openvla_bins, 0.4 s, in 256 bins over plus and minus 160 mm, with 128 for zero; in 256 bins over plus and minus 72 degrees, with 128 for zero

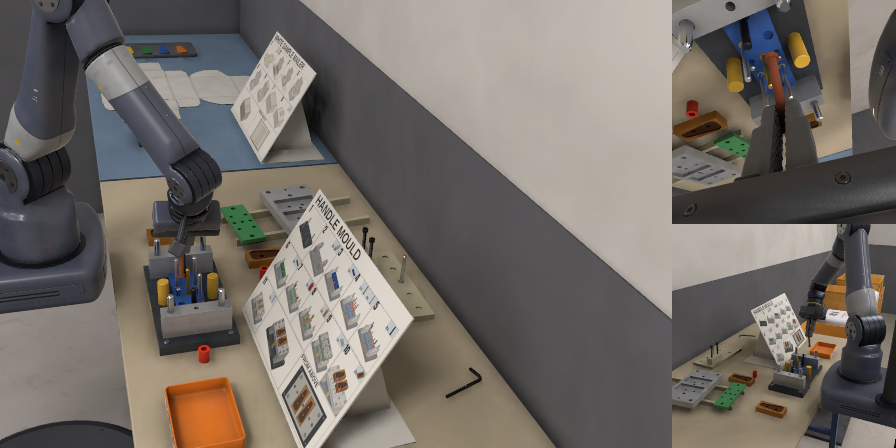R -280 40 1322, -26 51 82, -95 2 -31, 6. Base. Camera 899, 7 -87 -49

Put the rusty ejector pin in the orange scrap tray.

141 154 97 100 131 128 0 128 128 128
